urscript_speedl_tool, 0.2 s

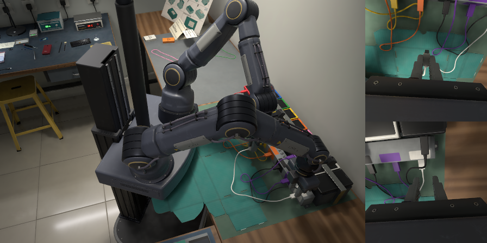R 383 901 548, 2 100 0, 28 0 -96, 26. L 252 852 705, 0 100 0, 29 0 -96, 12. Base. Camera 998, -1 71 70, 100 2 0

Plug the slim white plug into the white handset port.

speedl(in_tool([-0.169, 0.125, -0.137, 0.00, -0.06, 0.00]), a=5) # right
rq_move(195) # right
speedl(in_tool([0.079, 0.083, 0.008, 0.00, 0.00, 0.00]), a=5) # left
rq_move(255) # left
set_base([0.000, 0.000, 0.00])
